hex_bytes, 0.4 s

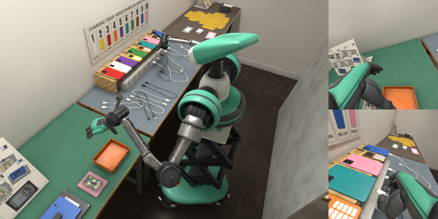R 11 899 1572, -38 90 20, 47 0 88, 2, tips 18 34 107, 18 58 109, 7 45 63, -10 42 56, -22 42 51. L -243 812 621, 1 98 18, 100 0 -2, 96, tips 15 12 123, 21 -106 124, 4 -106 125, -13 -107 122, -28 -104 102. Base. Camera 1014, 5 72 70, 100 -6 0

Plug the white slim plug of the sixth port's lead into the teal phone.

80F80280B80C7FB7E6FFF800800800800800800800800800800800800800800800800800800800800800000800800800800800800800800800800800800800800800800800800
